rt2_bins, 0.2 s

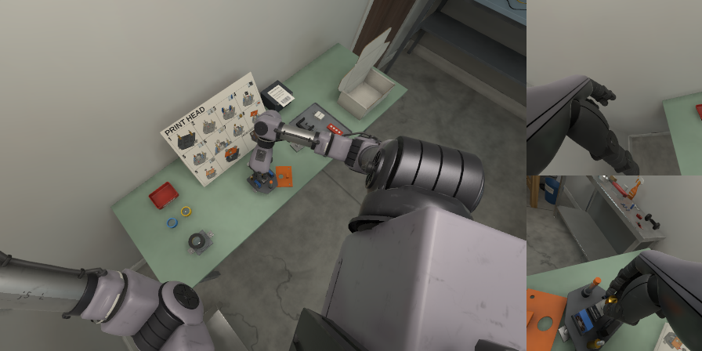R 314 -365 948, -2 4 -100, -12 99 4, 10, tips 15 34 125, 21 59 126, 5 60 125, -12 43 57, -28 40 51. L 607 140 1350, 0 0 -100, -100 0 0, 96, tips 15 12 123, 26 -105 124, 5 -106 125, -16 -106 122, -40 -102 103. Base. Head -66 68. Camera 183 -52 1765, 15 -34 -93, -92 -40 0

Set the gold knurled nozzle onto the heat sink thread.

0 129 129 128 128 127 46 254 128 130 127 128 126 127 128 127 127 128 128 128 128 128 128 128 128 128 128 128 128 0 128 128 128 128 128 128 128 128 128 128 128 128 128 128 128 128 128 128 128 128
